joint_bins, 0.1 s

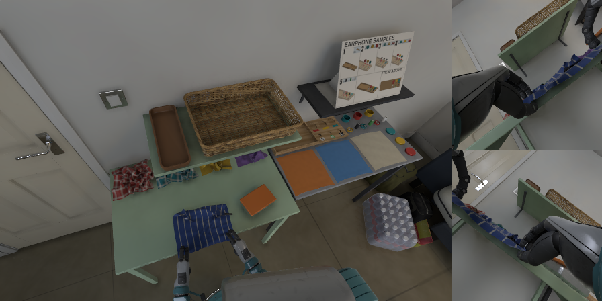R joints -6 18 -46 93 -120 -42 128, 394 -58 6, 81 22 -55, 54 10 83, 10, tips 16 34 123, 21 58 124, 4 61 125. L joints -20 14 -19 97 23 30 -16, 391 150 5, 81 -21 -54, -54 9 -84, 18, tips 16 -28 123, 21 -59 124, 4 -62 125. Torso joints 279. Base. Camera 156 110 1095, 53 -23 -81, -32 -95 6

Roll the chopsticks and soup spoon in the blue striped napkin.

128 128 128 128 128 128 128 22 128 132 127 128 125 127 128 127 127 128 128 128 128 128 128 128 38 128 127 128 128 128 128 128 128 128 128 128 128 128
